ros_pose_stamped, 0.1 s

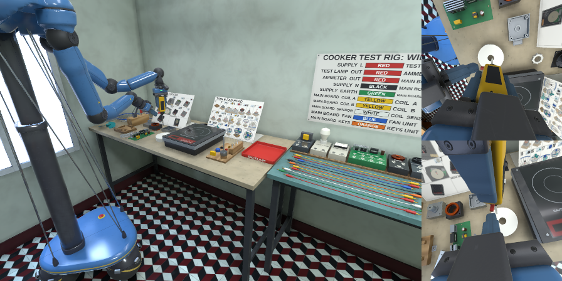R 569 69 198, 74 15 -66, 20 -98 1, 0. L 623 68 252, -3 -1 -100, 99 -11 -3, 46. Base. Camera -65 -1375 612, 57 73 -38, 78 -63 -2
right_pose: {position: {x: 0.5689, y: 0.0688, z: 0.1979}, orientation: {x: -0.906, y: -0.094, z: -0.410, w: 0.039}}
right_gripper: {position: 0.0000}
left_pose: {position: {x: 0.6235, y: 0.0683, z: 0.2522}, orientation: {x: -0.746, y: -0.666, z: 0.016, w: 0.005}}
left_gripper: {position: 0.0463}
base: {forward: 0.0000, left: 0.0000, turn_left: 0.000}

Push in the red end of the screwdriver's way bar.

right_pose: {position: {x: 0.5808, y: 0.0678, z: 0.1975}, orientation: {x: -0.906, y: -0.094, z: -0.410, w: 0.039}}
left_pose: {position: {x: 0.6236, y: 0.0691, z: 0.2534}, orientation: {x: -0.747, y: -0.665, z: 0.016, w: 0.004}}
left_gripper: {position: 0.0335}
base: {forward: 0.0000, left: 0.0001, turn_left: 0.000}
